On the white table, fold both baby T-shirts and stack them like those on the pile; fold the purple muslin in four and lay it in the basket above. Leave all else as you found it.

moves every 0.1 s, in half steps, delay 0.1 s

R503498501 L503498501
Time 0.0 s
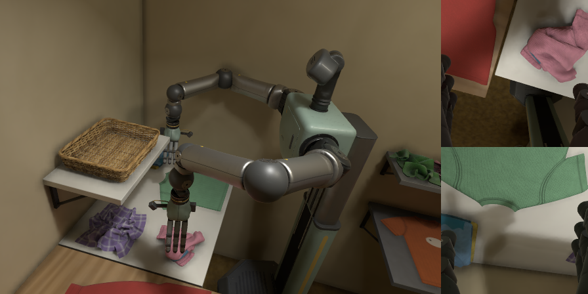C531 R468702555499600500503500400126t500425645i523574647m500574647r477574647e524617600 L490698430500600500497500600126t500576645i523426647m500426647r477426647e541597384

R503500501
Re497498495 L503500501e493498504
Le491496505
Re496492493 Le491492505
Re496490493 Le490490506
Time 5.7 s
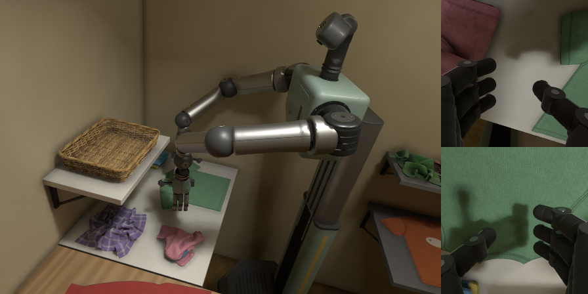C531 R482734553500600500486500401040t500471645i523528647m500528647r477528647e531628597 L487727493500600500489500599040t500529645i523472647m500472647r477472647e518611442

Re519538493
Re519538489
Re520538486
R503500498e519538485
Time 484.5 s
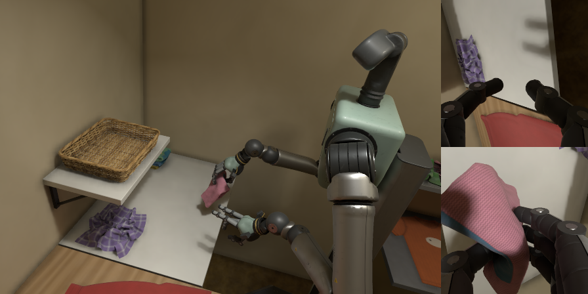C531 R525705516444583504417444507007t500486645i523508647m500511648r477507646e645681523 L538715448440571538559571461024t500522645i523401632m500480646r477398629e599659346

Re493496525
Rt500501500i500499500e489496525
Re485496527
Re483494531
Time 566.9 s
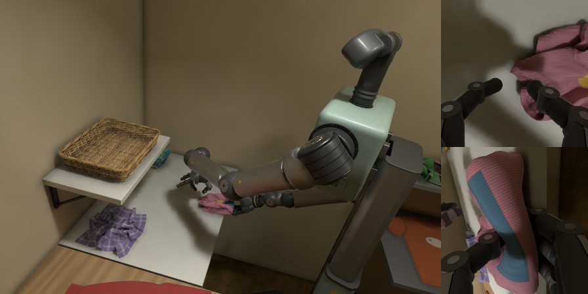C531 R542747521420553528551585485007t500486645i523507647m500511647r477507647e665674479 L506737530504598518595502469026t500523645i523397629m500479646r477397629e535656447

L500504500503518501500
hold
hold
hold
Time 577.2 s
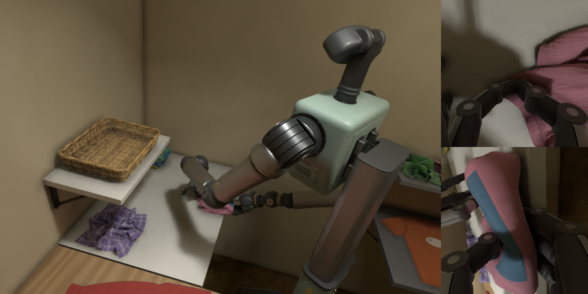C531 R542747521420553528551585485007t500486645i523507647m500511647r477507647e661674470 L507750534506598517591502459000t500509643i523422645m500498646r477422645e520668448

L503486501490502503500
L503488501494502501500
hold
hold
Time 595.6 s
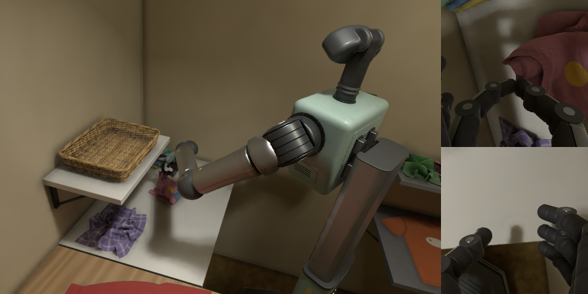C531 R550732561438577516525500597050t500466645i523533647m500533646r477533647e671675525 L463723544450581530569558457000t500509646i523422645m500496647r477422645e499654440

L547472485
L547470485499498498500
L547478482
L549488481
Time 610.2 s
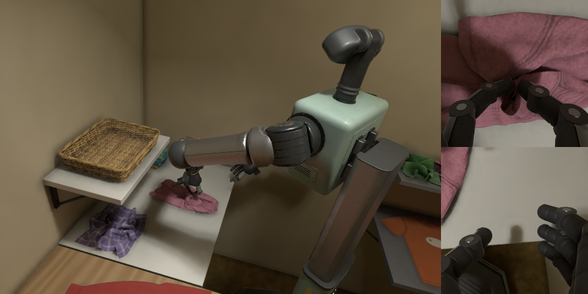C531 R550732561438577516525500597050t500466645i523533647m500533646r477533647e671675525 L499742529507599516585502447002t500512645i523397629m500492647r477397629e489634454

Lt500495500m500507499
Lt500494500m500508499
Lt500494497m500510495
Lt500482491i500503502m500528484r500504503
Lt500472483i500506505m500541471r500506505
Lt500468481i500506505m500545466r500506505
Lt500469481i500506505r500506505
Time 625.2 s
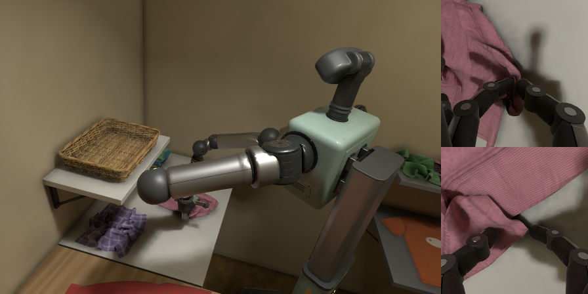C531 R494749551487599491456502590031t500474645i523603629m500523646r477599633e580658536 L498738492509593536476538410000t500510645i523421645m500493648r477417644e476628405

R507500496m500495500
R507500496t500505500m500495500
R508500498m500495500
R508500498t500504500m500495500
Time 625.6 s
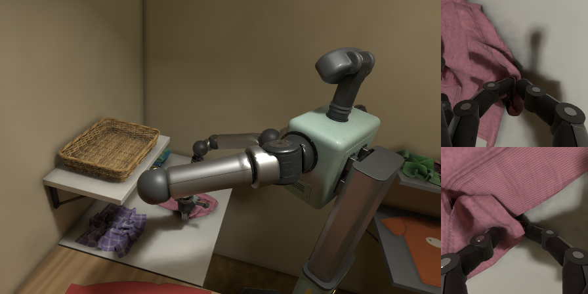C531 R494749550487599491456502590021t500478645i523603629m500518646r477599633e580658536 L498738492509593536476538410000t500510645i523421645m500493648r477417644e476628405

R507500496t500504500m500495500
R507500496t500504500m500495500
R507500496t500504500m500495500
Rt500504500m500495500
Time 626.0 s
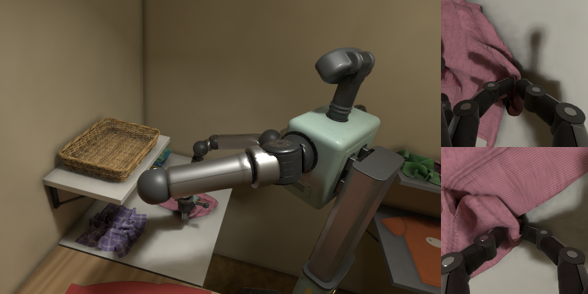C531 R495749550487599492456502590012t500482645i523603629m500512647r477599633e581659536 L498738492509593536476538410000t500510645i523421645m500493648r477417644e476628405

Rt500504500m500495500
R506500499t500504500m500495500
Rt500504500m500495500
Rt500504501m500495500
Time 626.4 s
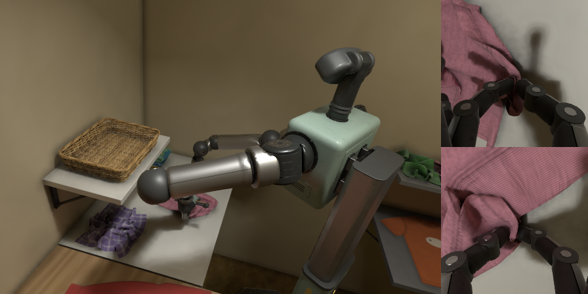C531 R495748550487599492456502590003t500486645i523603629m500507647r477599633e581660536 L498738492509593536476538410000t500510645i523421645m500493648r477417644e476628405

Rt500504500m500494499
Rt500505498i500499501m500491496r500504497
Rt500516492i500495504m500474485r500501499
Rt500526485i500494505m500462472r500498502
Rt500529483i500494505m500458467r500494505
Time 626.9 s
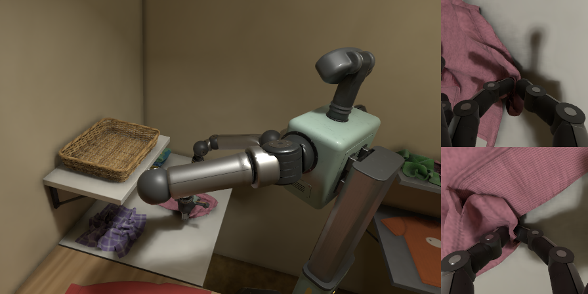C531 R495748550487599492456502590000t500487645i523601630m500504647r477600631e581660536 L498738492509593536476538410000t500510645i523421645m500493648r477417644e476628405

Ri500494505r500494505
Ri500494505r500494505
Ri500493505r500494504
R507496500501502502500i500493504r500495503
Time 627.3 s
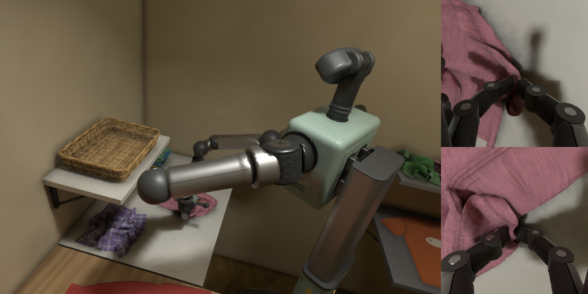C531 R495748550487599492456502590000t500488645i523594636m500504647r477594636e581660536 L498738492509593536476538410000t500510645i523421645m500493648r477417644e476628405

R514482504504508502500i500493504r500496502
R518470508505512501500i500493504r500495503
R522466510505514504500i500493504r500494504
R523468512505514504500i500494503r500494504
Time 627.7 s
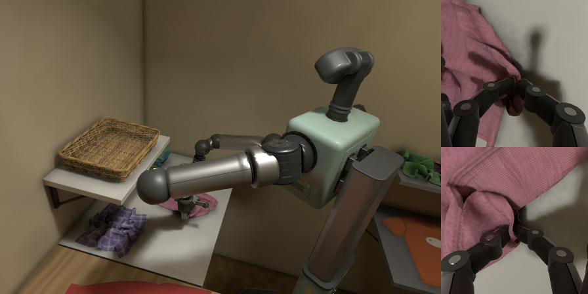C531 R497745551485599495461499592000t500488645i523586641m500504647r477588640e586665536 L497739492509593536476538410000t500510645i523421645m500493648r477417644e476628405

R530478515502516503500r500496502
R533484518499518503500i500497501r500499500
R537488520497520502500i500497501
R534486519497520502500r500499500
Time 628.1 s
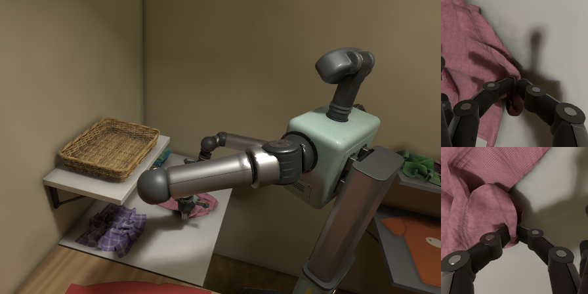C531 R502741554482598498472496596000t500488645i523580644m500504647r477582644e594673536 L497738492509593536476538410000t500510645i523421645m500493648r477417644e476628405

R534486519499518503500r500497501
R535486521499518503500
R535488521498520501500r500497501e520514498
R534490519498520501500
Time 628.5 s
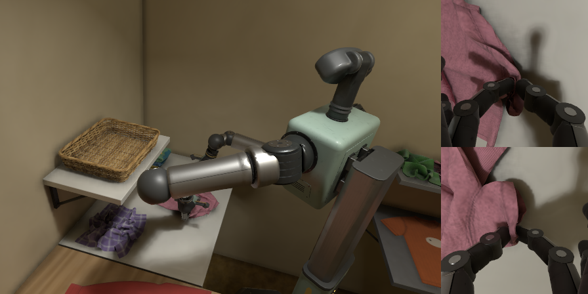C531 R509738559480598500486497599000t500488645i523578645m500504647r477580644e600678534 L498738492509593536476538410000t500510645i523421645m500493648r477417644e476628405

R535494517499518503500
R539498515499518503500
R540498514499518503500
R538498513501518502500
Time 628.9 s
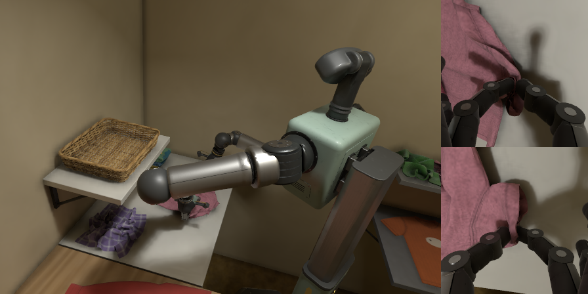C531 R517737563478598502501498600000t500488645i523578645m500504647r477578645e606682531 L497739492509593536476538410000t500510645i523421645m500493648r477417644e476628405

R538500513500518500500
R538500513498520501500
R538500513499518503500
R532500512501516502500
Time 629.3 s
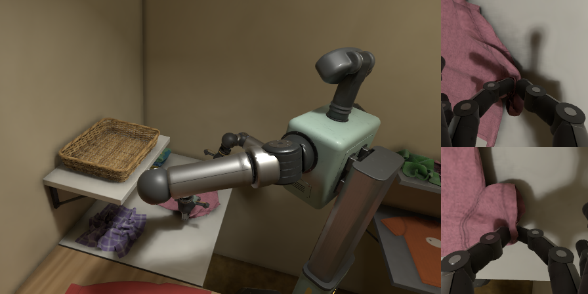C531 R524737566477597504515499599000t500488645i523578645m500504647r477578645e611686527 L497738492509593536476538410000t500510645i523421645m500493648r477417644e476628405

hold
R505498501
hold
hold
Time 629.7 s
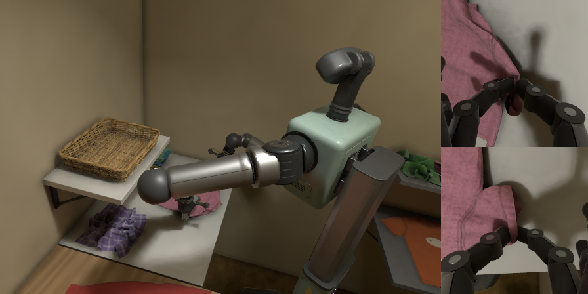C531 R528737568477597506522499598000t500488645i523578645m500504647r477578645e614688525 L498738492509593536476538410000t500510645i523421645m500493648r477417644e476628405

hold
R506502503 L493502495497504502500
R507506505 L481506490493506504500
R507510508 L475508489491508505500
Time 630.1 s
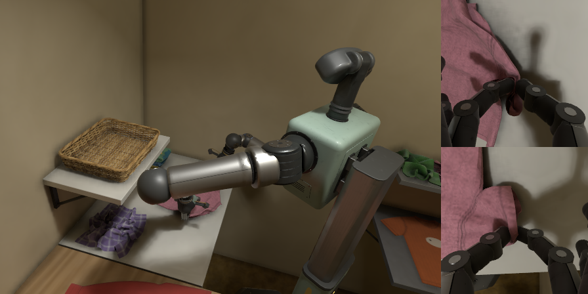C531 R528737568477597506522499598000t500488645i523578645m500504647r477578645e614688526 L497739491509593535475537410000t500510645i523421645m500493648r477417644e476628406

R507510508 L475508489491508505500
R508510507 L475508489491508505500
R508510507 L475508489491508505500
R507510505499500503500 L480510489491508505500
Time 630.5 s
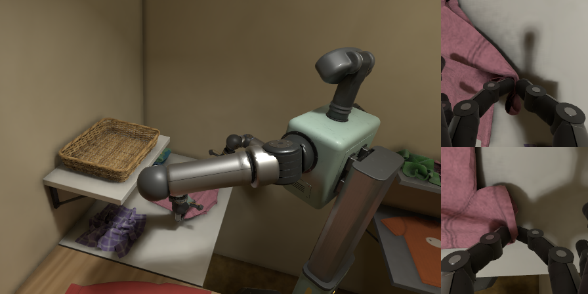C531 R529740570477597506522499598000t500488645i523578645m500504647r477578645e616688528 L491741489508595529469530410000t500510645i523421645m500493648r477417644e476628408

R507508505 L484514488494510506500
R507508505 L485514490496510505500
R507508505 L485514490493508504500
R507510505 L485514490493508504500
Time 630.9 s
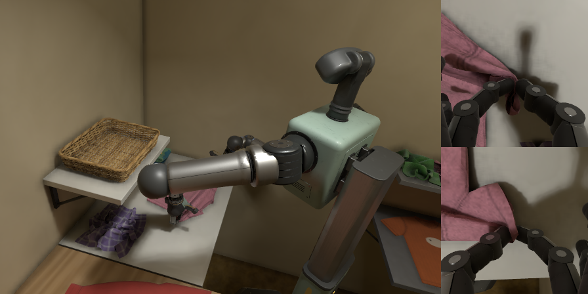C531 R530742571476597506522499598000t500488645i523578645m500504647r477578645e618688529 L486744486507597524461525411000t500509645i523421645m500493648r477417644e475628410

R506510506e504494519 L488514491496508505500
L493508492498506504500
hold
L501498497
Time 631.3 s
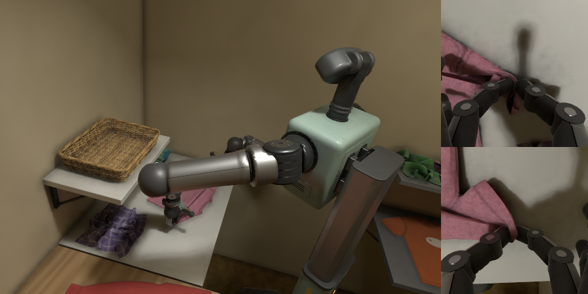C531 R531744572476597506522499598000t500488645i523578645m500504647r477578645e620688531 L483747485505598521456521413000t500509645i523421645m500493648r477417644e475629412

hold
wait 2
R506496499 L509494499498498501500
R506496494 L518492499
R507496492 L521490500499496498500
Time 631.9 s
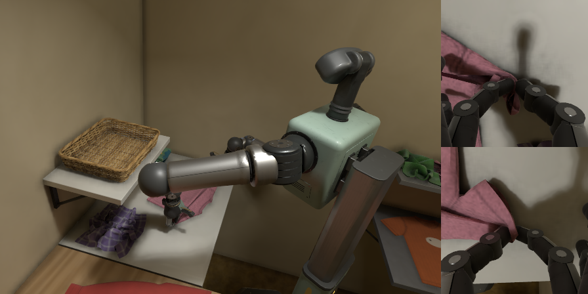C531 R531744571476597506522499598000t500488645i523578645m500504647r477578645e620688531 L484747485505598520456520412000t500509645i523421645m500493648r477417644e475629413

R507496492 L520490498499496498500
R507496492501500497500 L521490500500496500500
R508496493 L521490500
R510498494 L521494497500498500500
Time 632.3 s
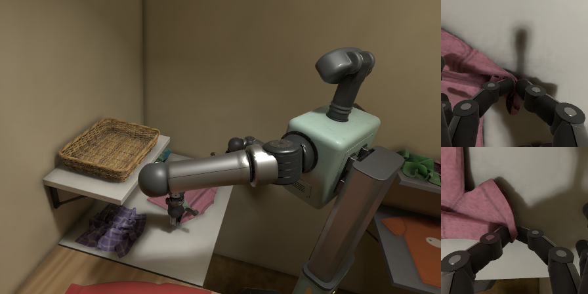C531 R532744570477597506522499598000t500488645i523578645m500504647r477578645e620689529 L488745485505598520459520411000t500509645i523421645m500493648r477417644e475629412

R513498495 L522496494499496498500
R516498495 L524498493
R516498495 L523498491500496500500
R515500494 L523498491e499498503
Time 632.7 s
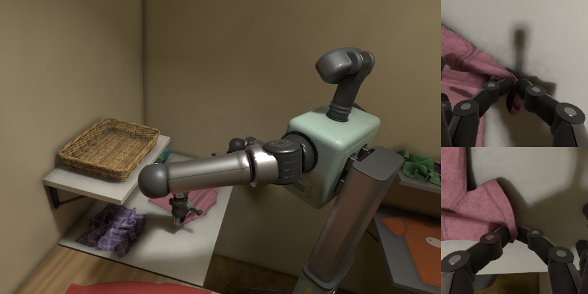C531 R534744568477597506522499598000t500488645i523578645m500504647r477578645e621690527 L492745484505598520461520410000t500509645i523421645m500493648r477417644e475629411

R513500495 L523498491500496500500
R513500495 L524498493
R516500495 L524500493499496498500
R516498495 L523498491
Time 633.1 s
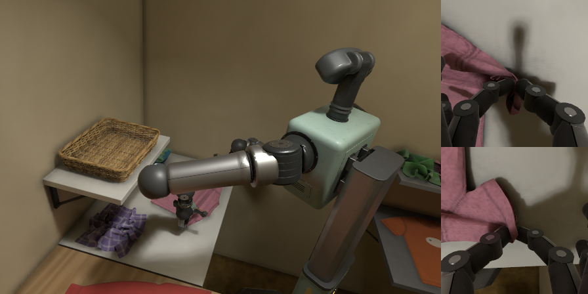C531 R536744567477597506522499598000t500488645i523578645m500504647r477578645e623691525 L496745482505598520463520409000t500509645i523421645m500493648r477417644e475629410

R513498495 L521498492500498500500
L515498494500498500500
hold
R503498501
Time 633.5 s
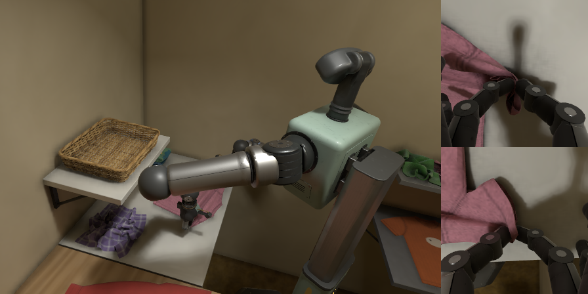C531 R539744566477597506522499598000t500488645i523578645m500504647r477578645e624692523 L500745481506598520466521408000t500509645i523421645m500493648r477417644e476629410

hold
hold
R502502496 L505502504
R501504495 L508506507
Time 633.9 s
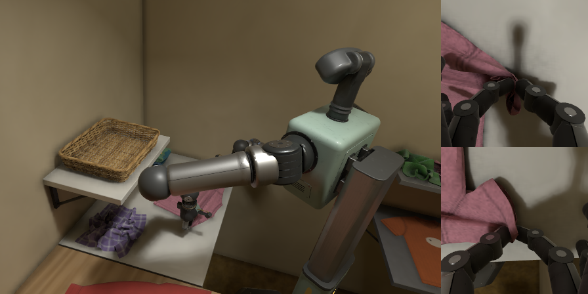C531 R539744566477597506522499598000t500488645i523578645m500504647r477578645e624692523 L500745481506598520466521408000t500509645i523421645m500493648r477417644e476629410

R501506495 L509508508
R501504495 L509506508
R502502496
L503500501
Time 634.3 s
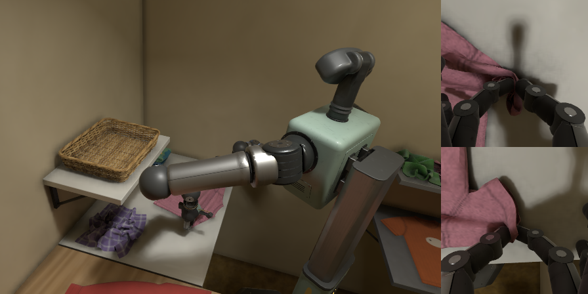C531 R538746565477597506522499598000t500488645i523578645m500504647r477578645e625692524 L502747483506598520466521408000t500509645i523421645m500493648r477417644e476631412

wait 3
Lt500472483i500499499m500542469r500494496
Lt500486491i500491495m500525483r500493495
Lt500507498i500486492m500496496r500487491
Lt500518500i500486492m500482499r500481485
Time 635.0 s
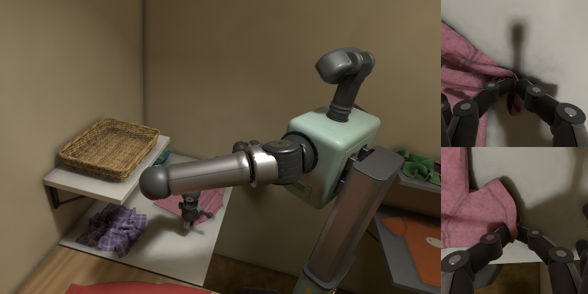C531 R538746565477597506522499598000t500488645i523578645m500504647r477578645e625692524 L502747483506598520466520408000t500510645i523417643m500493647r477415643e476631412

Lt500520500i500487491m500479499
Li500489491m500482501r500488490
Lt500507500i500492493m500493500
Lt500502500r500496496
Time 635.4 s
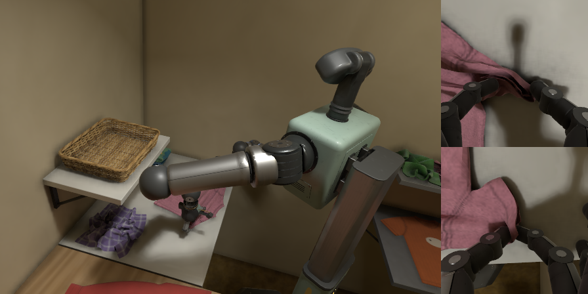C531 R538746565477597506522499598000t500488645i523578645m500504647r477578645e625692524 L502747483506598520466520408036t500528645i523401632m500474646r477401632e476631412

Lr500496497
Lt500499500i500499499
L503498498r500497497
L502494496r500499499
